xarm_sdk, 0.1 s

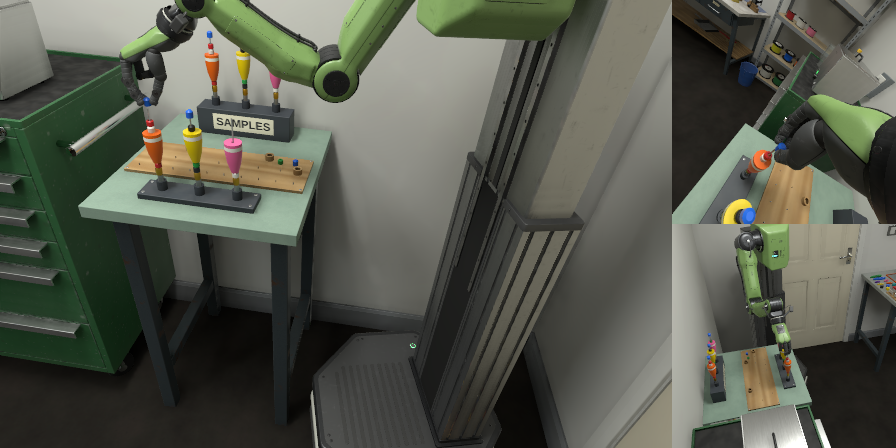R 594 -207 211, 5 3 -100, 97 -22 4, 7, tips 15 35 124, 23 58 126, 6 58 125, -10 41 61. Base. Camera 360 676 548, -14 -80 -59, -99 13 7
arm.set_servo_cartesian([593.8, -207.0, 211.2, 177.8, -2.3, 77.4])
arm.set_gripper_position(66)
arm.move_thumb(14.8, 35.3, 123.9)
arm.move_index(23.5, 57.7, 125.8)
arm.move_middle(6.1, 58.0, 124.8)
arm.move_ring(-9.8, 41.5, 60.7)
base.move(0.0, 0.0, 0.0)

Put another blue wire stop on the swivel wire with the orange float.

arm.set_servo_cartesian([595.3, -203.3, 207.2, 177.3, -2.0, 78.9])
arm.set_gripper_position(0)
arm.move_thumb(15.2, 39.7, 122.5)
arm.move_index(23.0, 55.3, 125.1)
arm.move_middle(6.1, 56.7, 124.4)
arm.move_ring(-9.8, 41.5, 61.2)
